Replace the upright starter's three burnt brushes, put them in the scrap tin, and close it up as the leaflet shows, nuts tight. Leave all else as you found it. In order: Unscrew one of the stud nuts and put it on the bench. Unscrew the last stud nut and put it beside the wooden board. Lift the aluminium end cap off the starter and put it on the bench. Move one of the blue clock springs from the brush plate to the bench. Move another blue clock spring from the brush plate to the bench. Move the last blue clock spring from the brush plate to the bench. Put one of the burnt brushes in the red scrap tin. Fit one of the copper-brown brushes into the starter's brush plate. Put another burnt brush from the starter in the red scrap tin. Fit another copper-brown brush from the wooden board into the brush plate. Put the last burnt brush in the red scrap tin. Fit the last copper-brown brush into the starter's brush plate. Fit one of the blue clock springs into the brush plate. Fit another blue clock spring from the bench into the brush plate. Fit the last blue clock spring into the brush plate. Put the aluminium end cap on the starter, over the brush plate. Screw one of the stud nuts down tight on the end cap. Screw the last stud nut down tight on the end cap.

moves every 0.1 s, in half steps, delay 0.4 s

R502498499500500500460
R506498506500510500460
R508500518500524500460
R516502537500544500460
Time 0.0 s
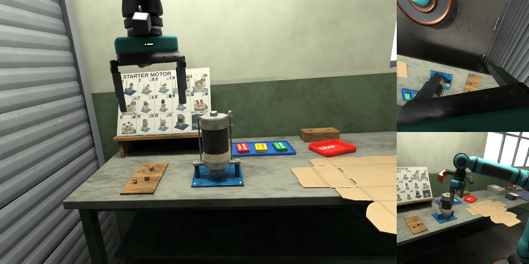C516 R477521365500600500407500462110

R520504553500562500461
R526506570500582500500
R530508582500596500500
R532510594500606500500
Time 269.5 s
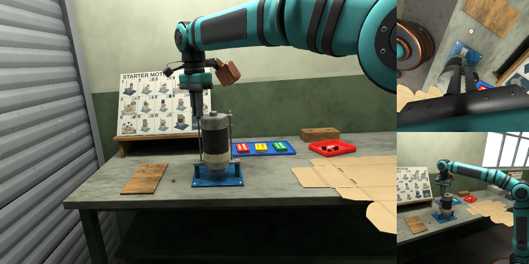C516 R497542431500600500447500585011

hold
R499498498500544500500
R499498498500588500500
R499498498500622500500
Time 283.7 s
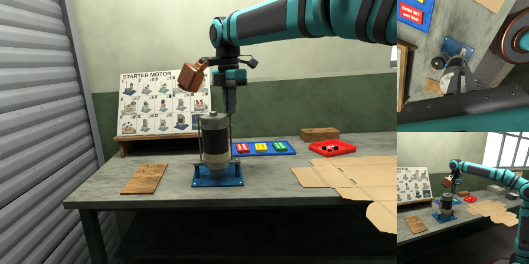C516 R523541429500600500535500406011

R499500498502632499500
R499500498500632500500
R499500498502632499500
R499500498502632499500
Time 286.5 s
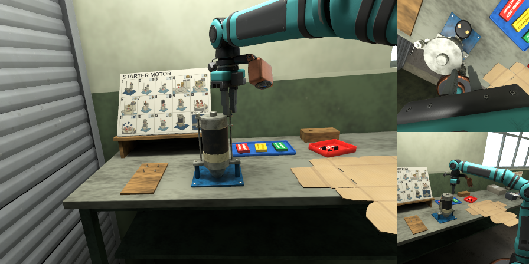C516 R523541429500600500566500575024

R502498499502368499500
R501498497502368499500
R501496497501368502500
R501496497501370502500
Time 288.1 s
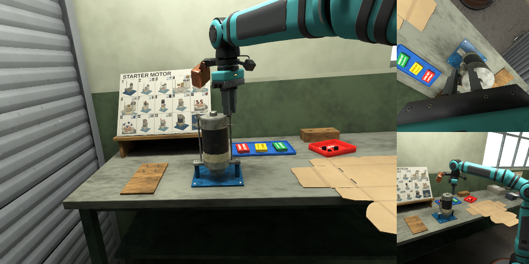C516 R523541429500600500452500412024

R501498497498368501500
R502498499498368501500
R502498499500370500476
R502498499500426500500
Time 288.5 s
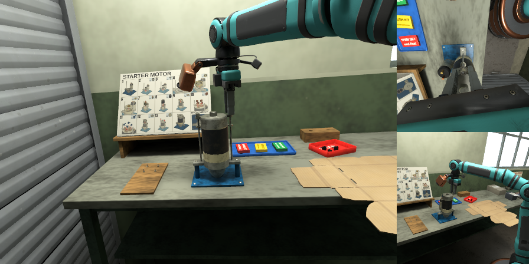C516 R523541429500600500521500402024

R501498497500514500500
R501498497499590498500
R501498497500624500500
R499498498500632500500
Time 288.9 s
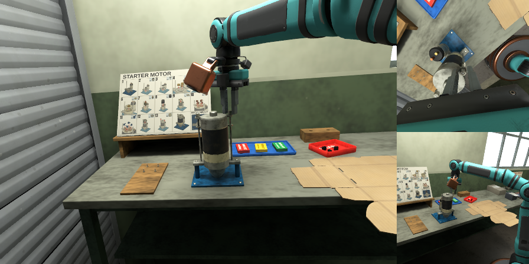C516 R523541429500600500585500448012

R499498498500632500500
R499498498500632500500
R499498498503632501500
R499498498503632501500
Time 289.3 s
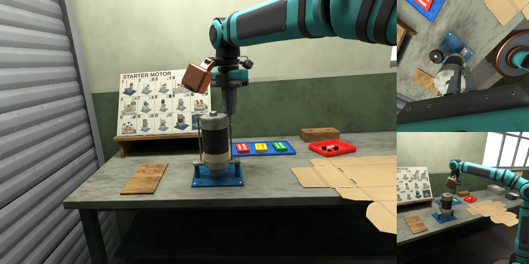C516 R523541429500600500559500419011

R499498498502632499500
R500498500500632500500
R500498500500630500500
R500498500502630499500
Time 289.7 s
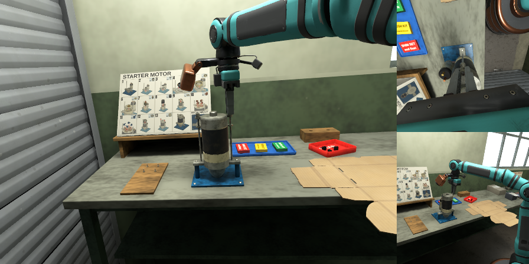C516 R523541429500600499492499400011

R500498500502632499500
R500498500502632499500
R500498500502632499500
R500498500502630499500
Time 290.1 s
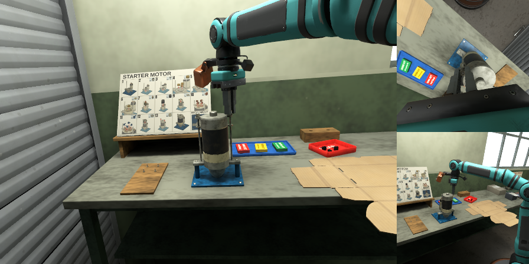C516 R523541429500600499422499438011

R500498500502632499500
R500498500502632499500
R500498500500632500500
R502498499500632500500
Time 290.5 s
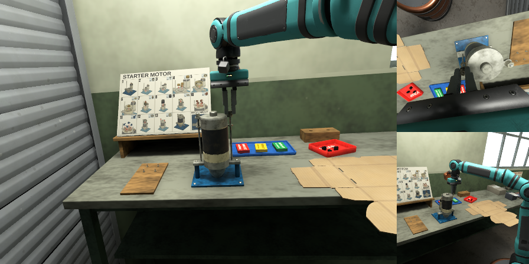C516 R523541429500600500403500524011

R502498499500632500500
R502498499500632500500
R502498499500630500500
R502498499500630500500
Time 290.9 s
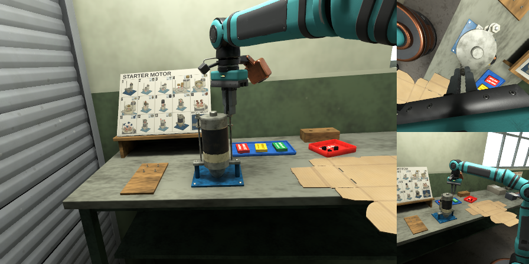C516 R523541429500600500442500582011

R502498499500632500500
R502498499500618500500
R501498497500578500500
hold
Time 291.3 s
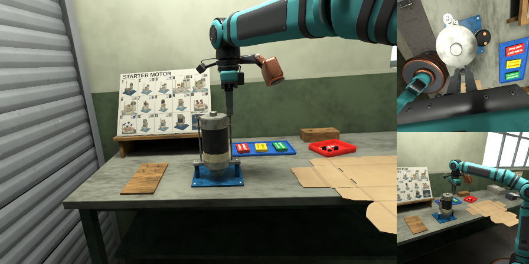C516 R523541429500600500520500598011

hold
hold
R501498497500454500513
R501498497500410500500
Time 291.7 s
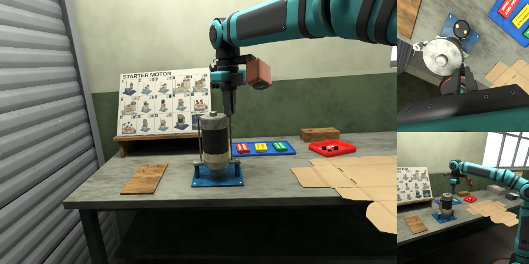C516 R523541429500600500579500561011

R502498499500376500500
R502496499500370500500
R502496499500368500500
R501498497500368500500
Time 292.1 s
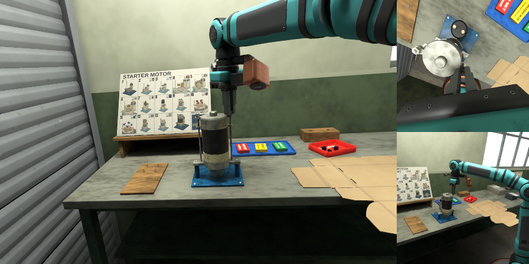C516 R523541429500600500573500569024

R501498497502368499500
R499498498502368499500
R499496498502368499500
R501498497500368500500
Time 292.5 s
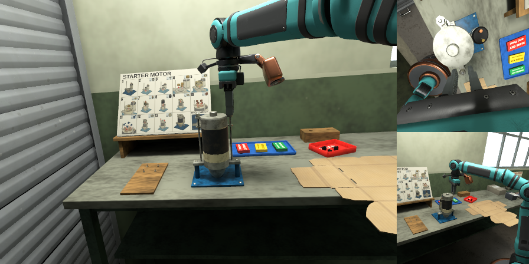C516 R523541429500600500511500599024

R501498497500368500500
R501498497501368502500
R501496497501370502500
R501498497501370502500
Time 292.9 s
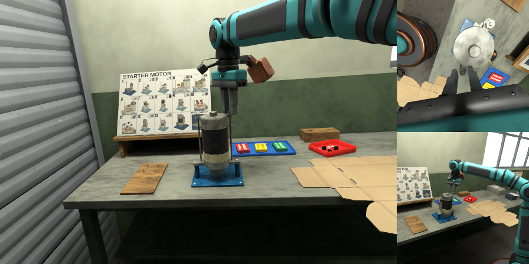C516 R523541429500600500435500576024

R502498499500370500500
R502498499500368500500
R502498499500368500500
R501498497500368500500
